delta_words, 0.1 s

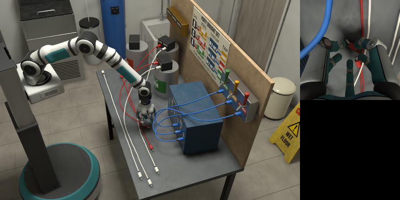R -15 1390 1320, 5 100 -5, -74 7 67, 42, tips 0 -29 147, 27 -9 146, 17 24 146, -17 23 147, -28 -9 146. Base. Camera 1452, 0 68 74, 100 0 0

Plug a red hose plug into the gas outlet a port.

R left 3 down 9 away 1 tipaway 1 ccw 3 open 1t500500500i500500500m499500501r500500500l501500500
